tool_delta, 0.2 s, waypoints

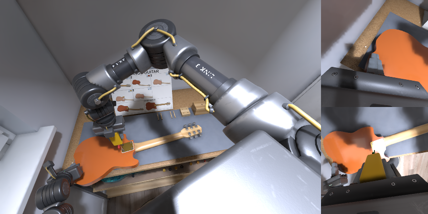R -201 527 285, 0 100 1, 98 0 22, 42. L -431 672 203, -32 70 63, 89 0 45, 0. Base. Camera 747, 0 75 66, 100 0 0

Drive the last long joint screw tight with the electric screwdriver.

R502501488500500499490 L498500502500499500500 B500500500
